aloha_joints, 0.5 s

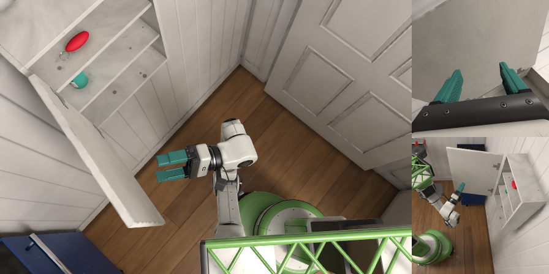R joints 93 35 1 133 -73 81 -84, 501 -247 1464, 96 18 23, -16 -34 93, 74. Torso joints 569. Camera 393 -108 2309, -1 -25 -97, -100 6 0
[1.630, 0.613, 0.025, 2.317, -1.270, 1.415, -1.468, 0.79, 0.569]

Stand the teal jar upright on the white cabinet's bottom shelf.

[1.601, 0.605, -0.048, 2.235, -1.672, 1.225, -1.077, 0.78, 0.570]
